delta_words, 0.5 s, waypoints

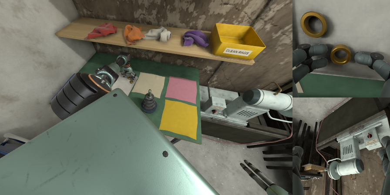R 490 528 -74, 42 82 38, -66 -1 75, 126, tips 0 -75 146, 12 74 147, -12 74 147. L -168 706 676, 0 100 0, -97 0 24, 40, tips 0 29 130, 12 -28 131, -12 -28 131. Base. Head 49 57. Camera 1494, 0 84 54, 100 0 0

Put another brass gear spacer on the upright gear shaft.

R right 0t500500500i500500500m500500500 L down 5 tipaway 0 close 10t500494500i500505500m500505500 B500500500 E499500
